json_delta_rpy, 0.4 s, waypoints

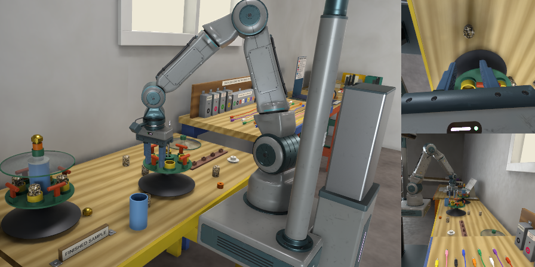R 414 136 150, 2 -9 -100, 98 18 0, 41. Base. Camera -296 884 570, 56 -78 -29, -80 -60 7

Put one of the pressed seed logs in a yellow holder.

{"arm": {"position": {"x": 0.2, "y": 36.1, "z": -80.6}, "rotation": {"roll": 5.1, "pitch": 0.9, "yaw": 7.3}}, "base": {"forward": 0.1, "left": 0.0, "turn_left": 0.0}}
